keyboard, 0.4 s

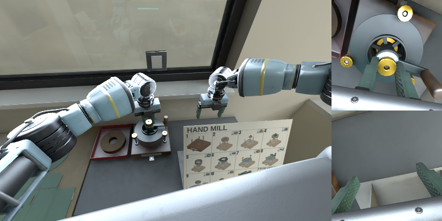R 214 474 441, 1 100 -1, 100 -1 10, 98. L -81 479 404, 0 100 0, 97 0 23, 29. Base. Head -12 45. Camera 1437, 0 71 71, 100 0 0

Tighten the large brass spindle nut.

L> e37 x9
